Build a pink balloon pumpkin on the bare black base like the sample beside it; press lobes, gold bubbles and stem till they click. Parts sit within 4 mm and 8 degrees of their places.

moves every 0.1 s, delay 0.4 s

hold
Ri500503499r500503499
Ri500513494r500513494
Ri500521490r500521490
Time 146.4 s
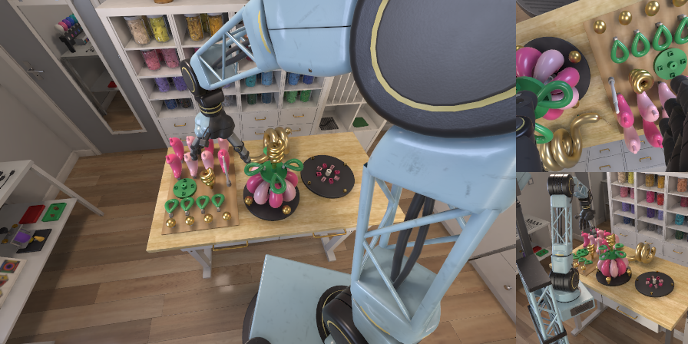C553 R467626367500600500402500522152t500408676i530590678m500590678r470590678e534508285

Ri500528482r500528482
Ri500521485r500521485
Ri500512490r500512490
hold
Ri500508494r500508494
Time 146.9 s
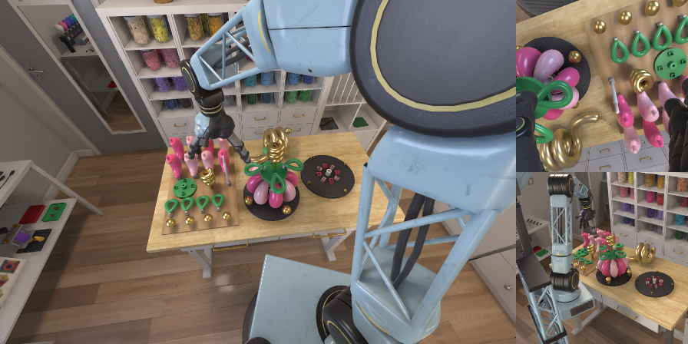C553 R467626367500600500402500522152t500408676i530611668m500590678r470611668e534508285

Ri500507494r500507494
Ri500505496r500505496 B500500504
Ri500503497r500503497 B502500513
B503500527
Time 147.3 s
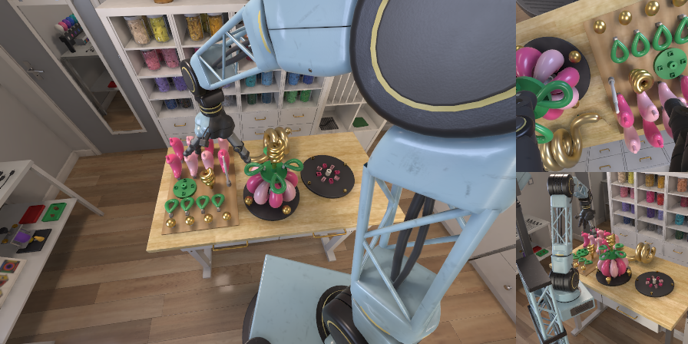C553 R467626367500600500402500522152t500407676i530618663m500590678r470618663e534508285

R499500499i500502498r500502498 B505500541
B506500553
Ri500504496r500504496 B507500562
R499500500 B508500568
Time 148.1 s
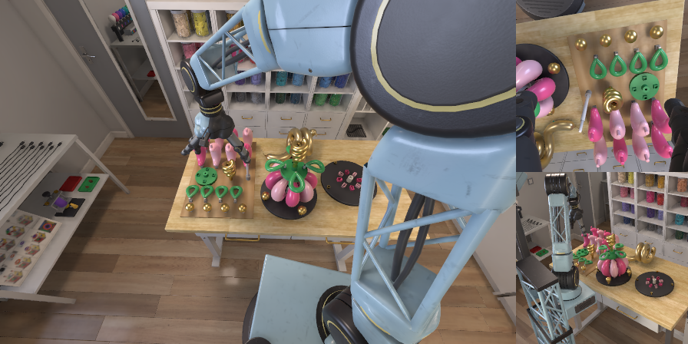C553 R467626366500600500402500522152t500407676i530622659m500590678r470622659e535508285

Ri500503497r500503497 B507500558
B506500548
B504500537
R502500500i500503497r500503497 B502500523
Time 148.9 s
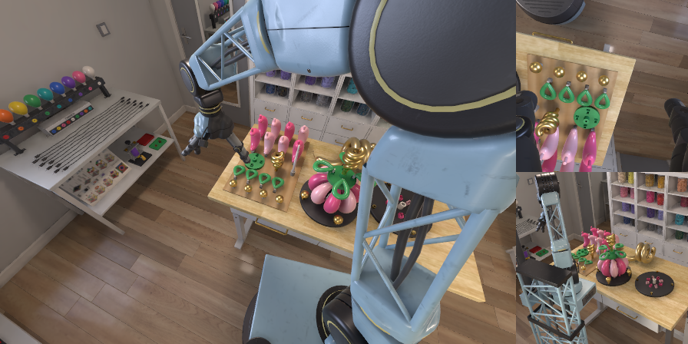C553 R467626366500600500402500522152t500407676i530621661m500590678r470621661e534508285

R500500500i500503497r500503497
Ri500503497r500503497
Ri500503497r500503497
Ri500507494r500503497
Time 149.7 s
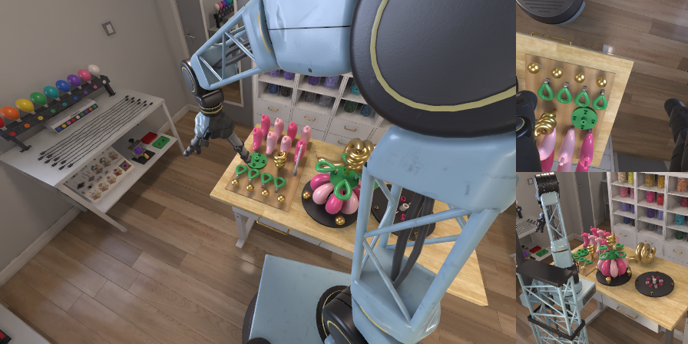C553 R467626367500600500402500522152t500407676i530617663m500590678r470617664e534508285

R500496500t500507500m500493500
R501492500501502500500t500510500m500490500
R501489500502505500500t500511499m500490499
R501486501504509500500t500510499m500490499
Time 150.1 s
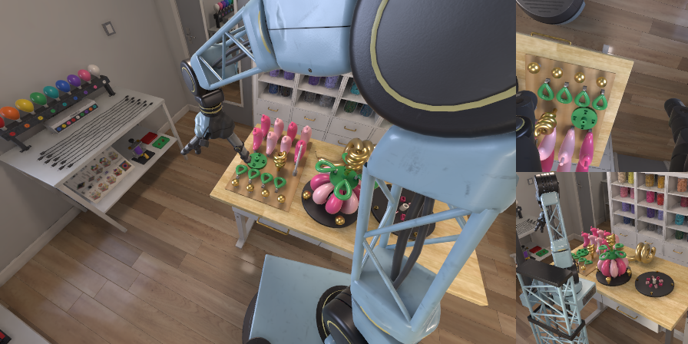C553 R467626367500600500402500522152t500407676i530624657m500590678r470618663e534508285

R501487502505513499500t500508500m500490500
R501492503507516498500t500507500m500489500
R501498504508519498500t500506500m500489500
R501506506509520497500t500507500m500488500
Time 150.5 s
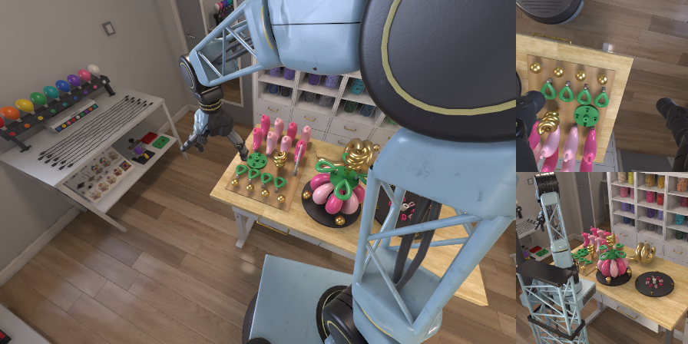C553 R468622367500600503404499529132t500421676i530625657m500576678r470623658e535507283

R502516508509521497500t500507500m500488500
R501526510508520496500t500508499m500488500
R502533511507518496500t500508500m500488500
R502537511505514496500t500509500m500488500
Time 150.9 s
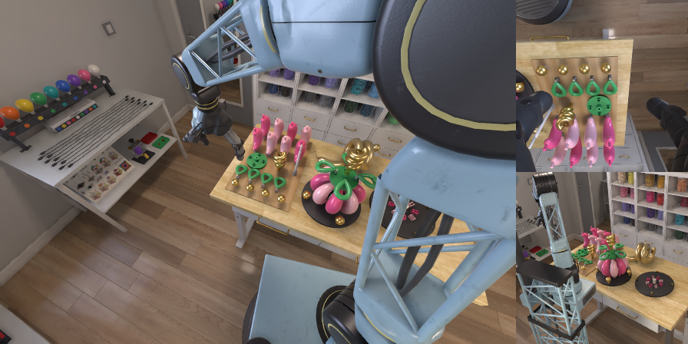C553 R468621369505599513415498553112t500428676i530625657m500563678r470623658e534506280

R502538511504510497500t500509500m500488500
R502537511502506498500t500509500m500488500
R502537511502503499500t500510500m500495500
R502537510501502500500t500509500m500495500
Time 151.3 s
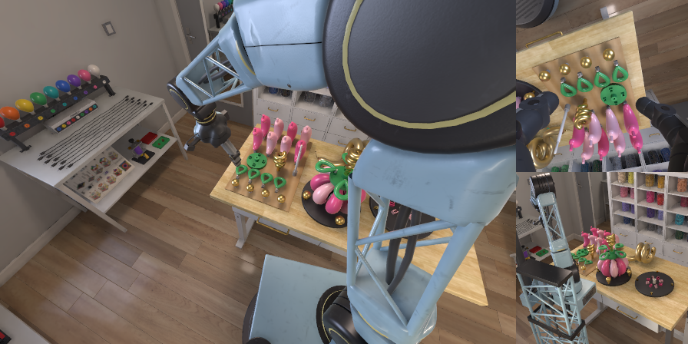C553 R469632373514597519430496571093t500435676i530625657m500551678r470623658e529508283

R502538510t500509500
R502537510t500510500
R501537510501500500500t500511500
R501537509t500504500i500499500m500492499r500501499
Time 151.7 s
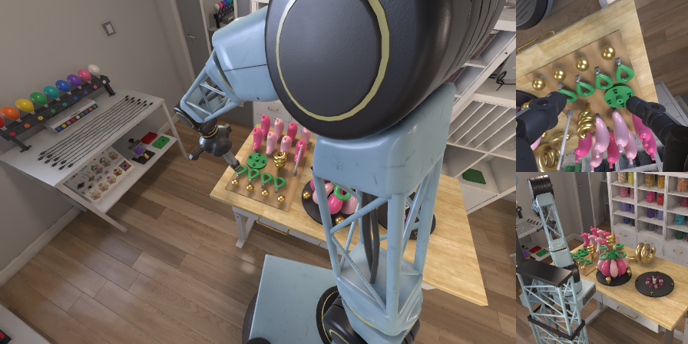C553 R470647378518596521436496577072t500445676i530625657m500540678r470623658e520513291

R501538509t500514497i500497503m500476494r500498502
R502537509t500502500i500501499m500501500r500501499
R502536507t500504499i500501499m500502500
R501533505t500499501i500502498m500514503r500503497
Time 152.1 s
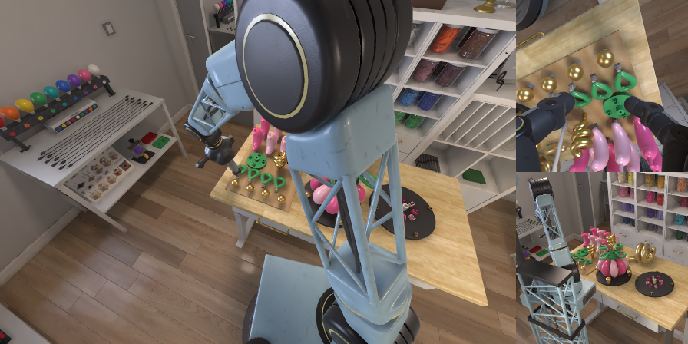C553 R470665383519596521437495577057t500456676i530624658m500537678r470623658e512521302

R500529503i500501499
R500524503r500503497
R501519501500501500500
R501513501r500504496
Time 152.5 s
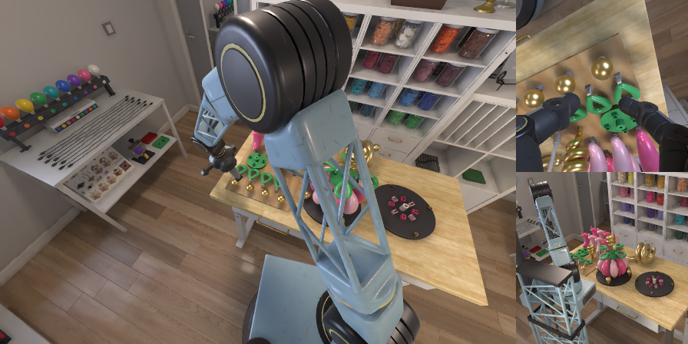C553 R471679385519596521437496577048t500461675i530624658m500532677r470622659e507526308

R501508500
R501504500
Rr500504496
R500500500
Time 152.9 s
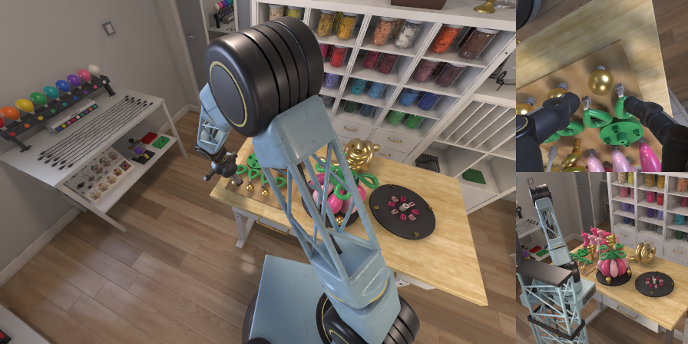C553 R471689386519596520438496578054t500461676i530625657m500537678r470622659e501533313

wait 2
R500502500
R500506500
R500512500
R500516500m500499500r500503497
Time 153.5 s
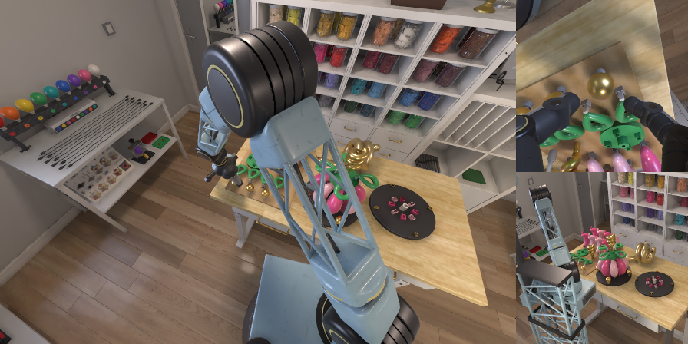C553 R471690387519596521438496578054t500461676i530625657m500537678r470622659e501533313

R500516500t500504500m500496500
R500513500t500507500m500493500
R500508500t500510500m500490500r500503497
Rt500504500m500497500
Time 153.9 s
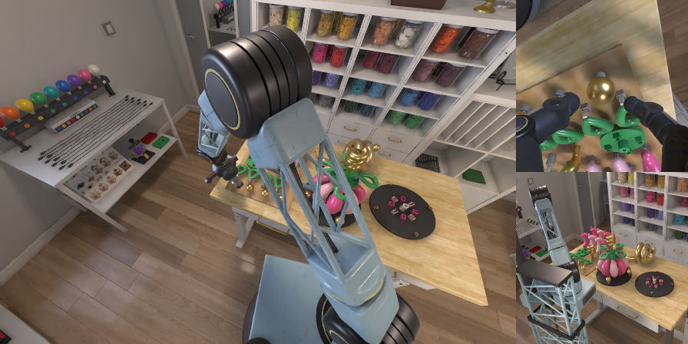C553 R471693387519596521438496578054t500461676i530625657m500537678r470622659e500535314

Rt500505499i500498502m500493498r500502498
Rt500509498i500493506m500486496r500499500
Rt500514496m500479493r500496503
Rt500514496i500493506m500481494r500494505
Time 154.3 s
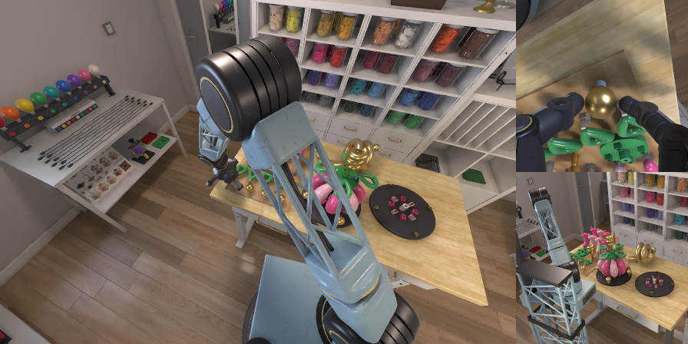C553 R471698387519596521438496578038t500468676i530625657m500530678r470621660e497538316

Rt500514496i500492506m500481494r500495504
Ri500492506r500496503
Ri500492506
Ri500492505r500497502
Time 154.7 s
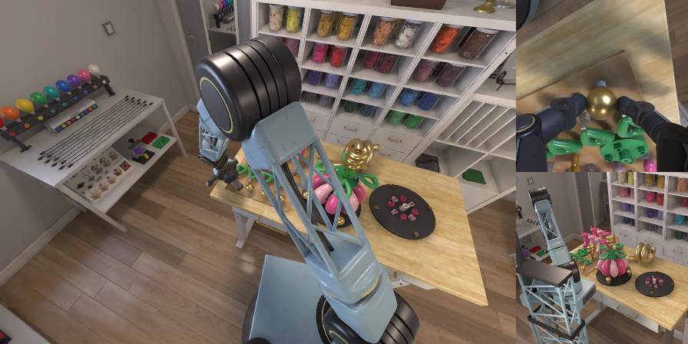C553 R471698387519596521438495578033t500470675i530619662m500526677r470613666e497538316

Ri500492505
R500497500
R500492500i500494503r500499501
R502485500
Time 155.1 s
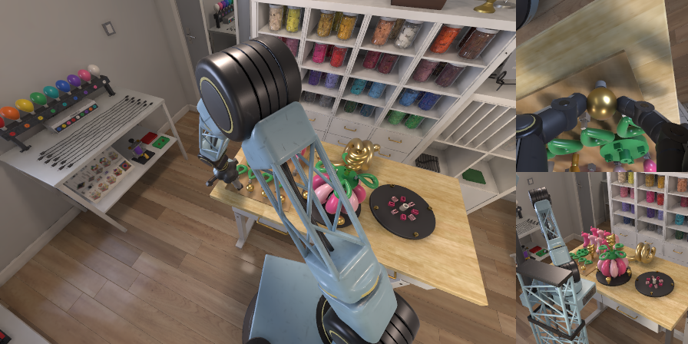C553 R471698387519596521438495578032t500471675i530611668m500526677r470610669e497538316

R506479500500501501500i500495502
R515472501500504501500i500495502
R528466502500508500500
R540461503500511500500i500496502
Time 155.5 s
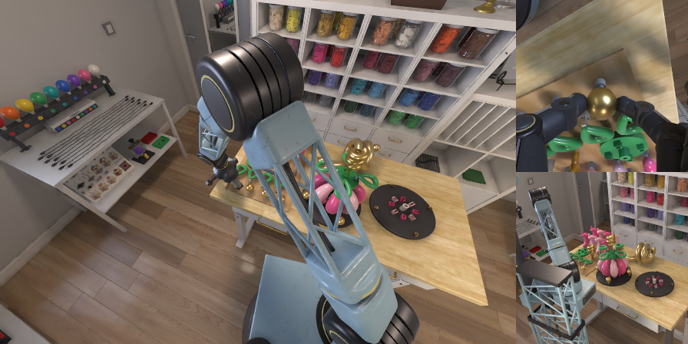C553 R471695387519596521438496578032t500471675i530601673m500526677r470608670e498536315

R548458504500513500500
R553457506500514500500
R555458506499514499500
R555460506499515499500
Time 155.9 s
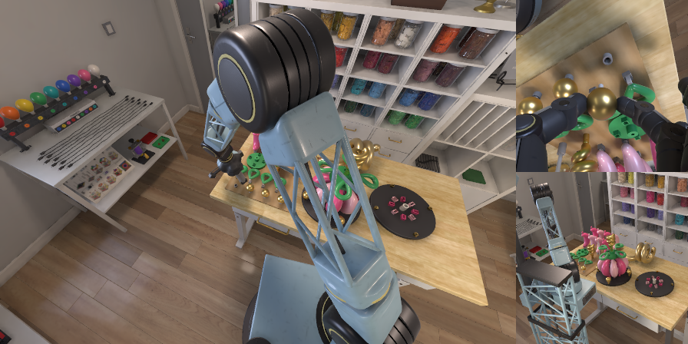C553 R479684387520596520444495582032t500471675i530597675m500526677r470606672e505530312

R557462507499515499500
R558464508500514499500
R559466509500513499500
R560469510500513500500
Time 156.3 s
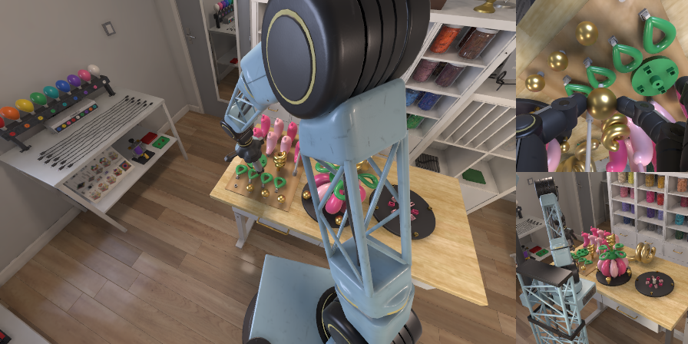C553 R503664390523596515463495593032t500471675i530595676m500526677r470606672e522518303

R562472512499513500500
R563476513499513499500e515497499
R564479513500512499500
R564483513500511499500
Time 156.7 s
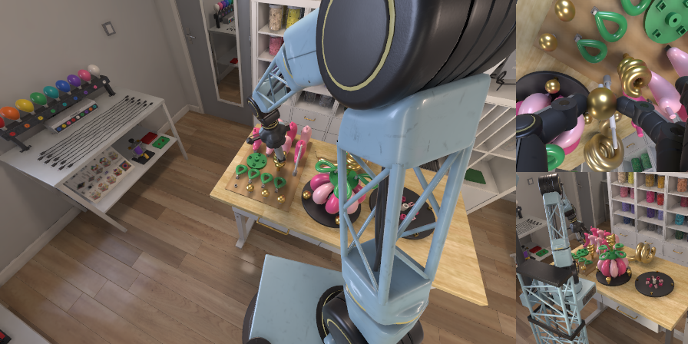C553 R525652393525596511480495598032t500471675i530595676m500526677r470606672e531513299

R567486513500510499500
R567492512500509499500
R567495510500509499500
R567498505500508499500
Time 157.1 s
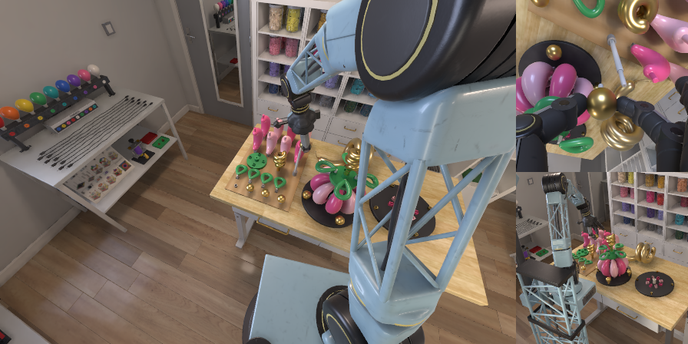C553 R554641399527596505500495600032t500471675i530595676m500526677r470606672e541511299

R569501501500507500500
R568504495501506500500
R567506490501505499500
R565509484500505499500
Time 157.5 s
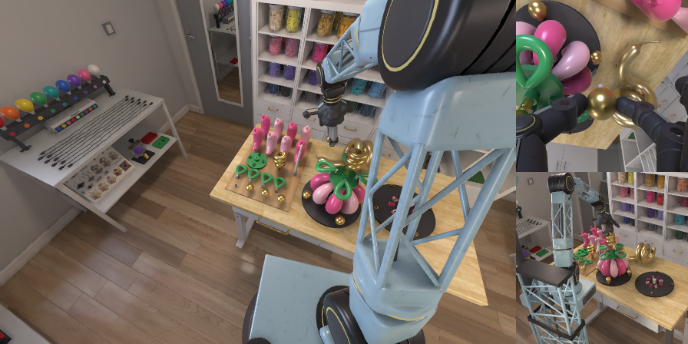C553 R579638403527596501511496599032t500471675i530595676m500526677r470606672e546512302

R564512480500506499500
R563514476500507500500
R562514474501508500500
R560517472500509499500
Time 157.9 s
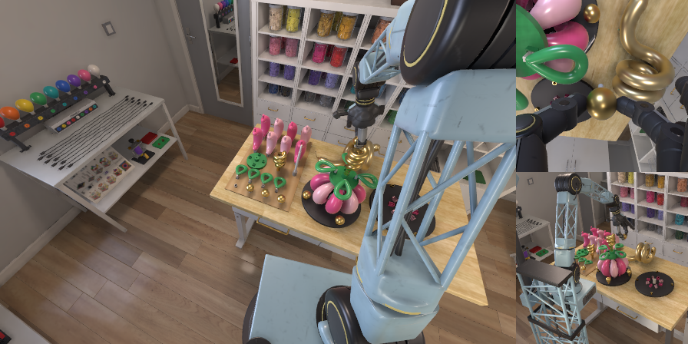C553 R607640400527596499520495598032t500471675i530595676m500526677r470606672e554514307

R558521472500511499500
R556525472500512499500
R555528473500513500500
R554531472500513500500
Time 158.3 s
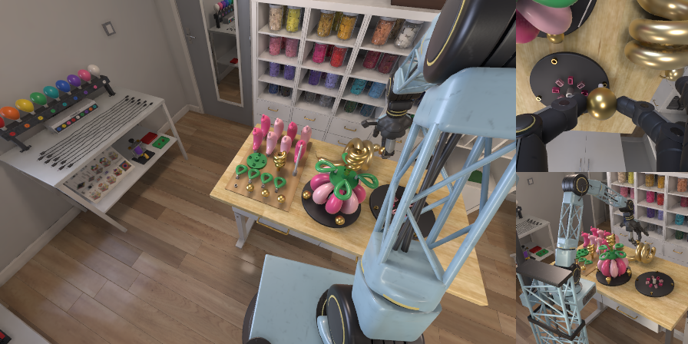C553 R636647389527596496532495595032t500471675i530595676m500526677r470606672e566517311

R553533473500513499500e527521523
R552534473500514499500e528523524
R551536474501514499500
R551538474501514499500
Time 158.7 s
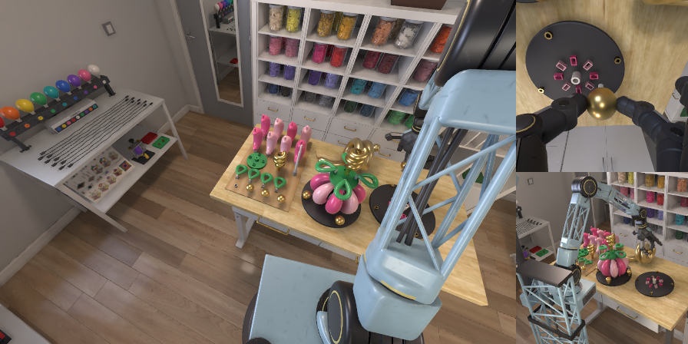C553 R657657379526596491546496588032t500471675i530595676m500526677r470606672e574521316

R550539475500514499500
R545537477500513500500
R538534481500511500500
R528526485501508499500
